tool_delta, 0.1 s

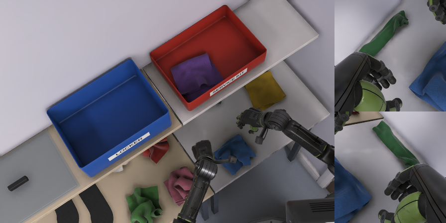R 147 1857 654, -7 100 -6, -80 -2 59, 26, tips 15 26 124, 21 67 125, 4 67 125, -12 68 122, -27 70 109. L -10 1855 548, 8 100 5, 22 3 -98, 25, tips 15 -26 125, 21 -67 125, 4 -67 125, -12 -68 121, -28 -70 109. Base. Camera 1932, -9 92 37, 100 10 0

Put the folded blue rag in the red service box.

R520509515502502495501t500500500i500500500m500500500r500500500l500501500 L522488520497502505499t500500500i500500500m500500500r500500500l500500500 B500500500
